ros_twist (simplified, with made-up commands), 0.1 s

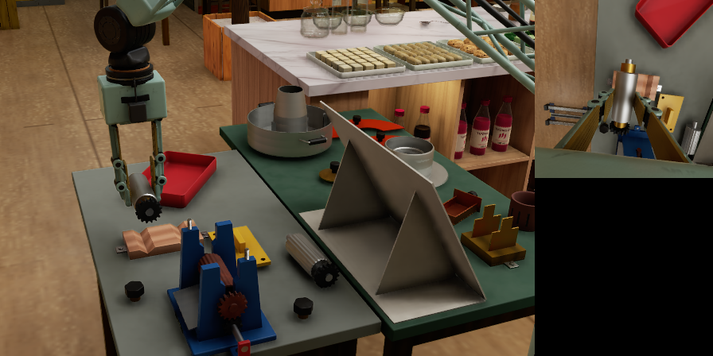R 627 -681 140, -1 2 -100, -100 0 1, 46. Base. Camera 811 558 756, -31 -85 -43, -94 34 1

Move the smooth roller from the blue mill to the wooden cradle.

twist: {linear: {x: 0.013, y: -0.014, z: -0.127}, angular: {x: 0.00, y: 0.00, z: 0.00}}
gripper: {position: 0.033}
cmd_vel: {linear: {x: 0.000, y: 0.000}, angular: {z: 0.00}}
